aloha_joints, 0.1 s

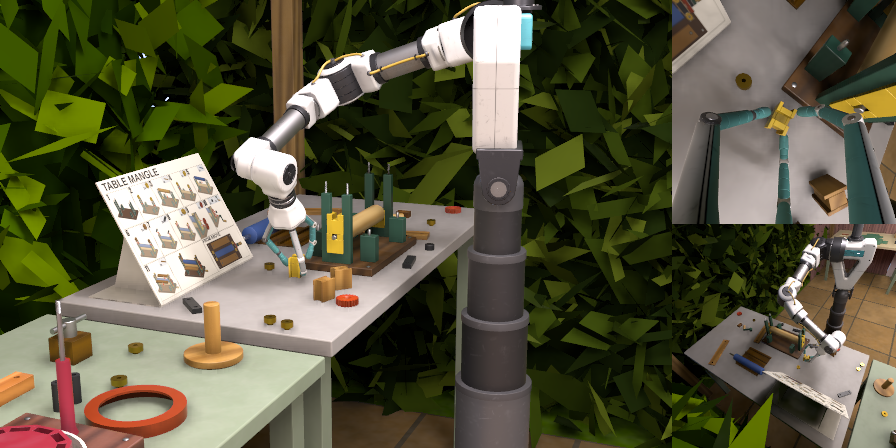R joints 73 19 -107 80 -113 96 73, 459 -150 32, -5 -52 -85, -100 9 0, 46, tips 0 -29 199, 25 15 199, -25 14 199. Torso joints 474. Base. Camera 6 1903 634, 17 -96 -24, -98 -17 -1
[1.281, 0.334, -1.874, 1.402, -1.967, 1.670, 1.279, 0.26, 0.000, -0.029, 0.199, 0.025, 0.015, 0.199, -0.025, 0.014, 0.199, 0.474, 0.000, 0.000, 0.000]

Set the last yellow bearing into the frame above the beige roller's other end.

[1.281, 0.334, -1.874, 1.402, -1.967, 1.670, 1.279, 0.17, 0.000, -0.023, 0.199, 0.019, 0.011, 0.199, -0.019, 0.011, 0.199, 0.474, 0.000, 0.000, 0.000]
